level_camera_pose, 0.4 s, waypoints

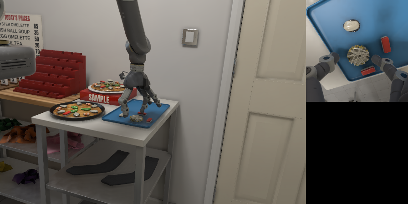R -58 330 1004, -1 100 0, 69 0 72, 72, tips 0 -52 176, 30 122 159, 0 43 178, -30 124 157. Base. Camera 379, 2 27 96, 100 -6 0
R485582501499600500569500572072t500500500i500500500m500500500r500500500 B500500500

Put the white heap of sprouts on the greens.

R488583501500600500569500572071t500505500i500501498m500502500r500501500
